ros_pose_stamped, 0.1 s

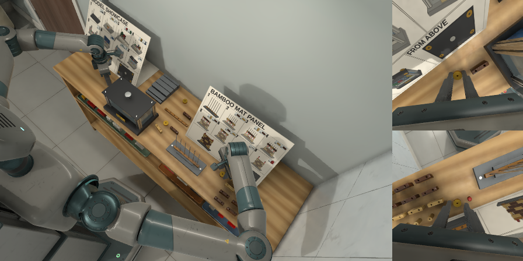R 478 -490 41, 0 0 -100, 65 76 0, 38. L 613 275 14, -1 0 -100, -62 -78 0, 26. Base. Camera 73 -467 1141, 42 15 -89, 50 -86 9
right_pose: {position: {x: 0.4782, y: -0.4895, z: 0.0414}, orientation: {x: 0.345, y: 0.939, z: 0.002, w: 0.001}}
right_gripper: {position: 0.0379}
left_pose: {position: {x: 0.6128, y: 0.2747, z: 0.0140}, orientation: {x: -0.944, y: 0.331, z: 0.003, w: 0.001}}
left_gripper: {position: 0.0259}
base: {forward: 0.0000, left: 0.0000, turn_left: 0.000}

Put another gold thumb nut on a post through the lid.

right_pose: {position: {x: 0.4782, y: -0.4894, z: 0.0415}, orientation: {x: 0.345, y: 0.939, z: 0.002, w: 0.001}}
left_pose: {position: {x: 0.6126, y: 0.2716, z: 0.0401}, orientation: {x: -0.961, y: 0.277, z: 0.004, w: 0.001}}
left_gripper: {position: 0.0199}
base: {forward: 0.0000, left: -0.0001, turn_left: 0.000}
